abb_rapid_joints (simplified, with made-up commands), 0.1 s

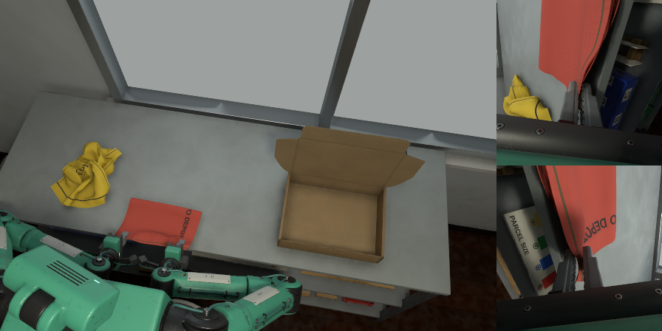R joints 32 30 -91 135 -18 -103 -4, 377 -69 37, 76 1 -65, 65 0 76, 10. L joints 45 40 -104 140 -14 -101 8, 373 130 38, 76 0 -65, -65 0 -76, 4. Torso joints 711. Base. Camera 5 -367 1457, 45 8 -89, 17 -98 0
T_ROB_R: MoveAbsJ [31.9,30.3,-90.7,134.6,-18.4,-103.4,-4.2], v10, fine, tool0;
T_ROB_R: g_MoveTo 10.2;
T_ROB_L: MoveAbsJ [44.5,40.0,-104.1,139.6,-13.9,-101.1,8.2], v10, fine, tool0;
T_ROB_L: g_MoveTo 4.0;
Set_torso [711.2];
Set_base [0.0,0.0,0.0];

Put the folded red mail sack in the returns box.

T_ROB_R: MoveAbsJ [34.5,28.6,-82.3,137.5,-3.6,-108.2,-7.7], v400, fine, tool0;
T_ROB_R: g_MoveTo 0.4;
T_ROB_L: MoveAbsJ [48.8,40.4,-95.7,142.6,4.1,-101.8,5.0], v400, fine, tool0;
T_ROB_L: g_MoveTo 0.0;
Set_torso [712.2];
Set_base [-0.1,-0.1,0.0];
